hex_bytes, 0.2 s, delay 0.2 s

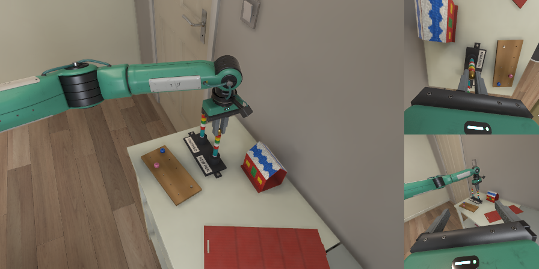R -112 355 -4, 24 16 96, 97 -4 -24, 110. L 93 575 578, 1 100 -2, -91 0 -42, 15. Base. Camera 737, 5 72 69, 100 -7 0

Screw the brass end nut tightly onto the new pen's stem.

8008008008008008000007FB80380180B80B9CAFFF800800800
